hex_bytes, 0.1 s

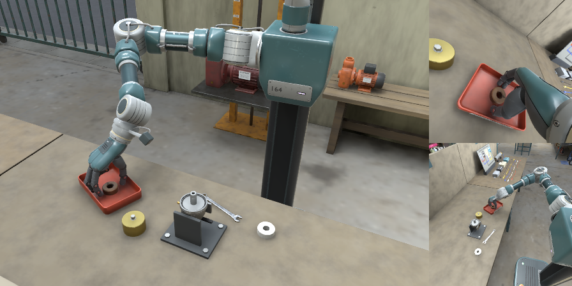R -282 664 762, 0 100 -1, -81 0 -59, 52, tips 15 12 124, 24 79 125, 6 79 125, -10 41 60, -22 40 55. Camera 686, 1 56 83, 100 -1 0

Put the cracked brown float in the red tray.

8018037D780080080074780080080080080080080080080080180C80B7FE7FD811
